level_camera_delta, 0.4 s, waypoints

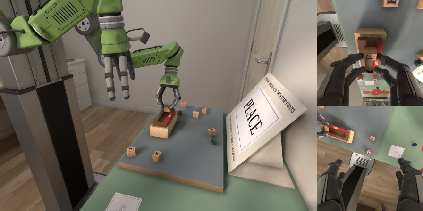R -104 148 490, 7 99 8, 3 7 -100, 126, tips 18 -74 147, 18 74 147, -18 74 147, -18 -74 147. L 37 335 752, -12 93 -34, 95 0 -32, 27, tips 18 21 147, 18 -22 147, -18 -17 145, -18 17 145. Base. Camera 1212, 0 40 91, 100 1 0

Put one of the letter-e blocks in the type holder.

R500500500 L501511501500500500484t500493498i500510497m500505499r500494498 B500500500
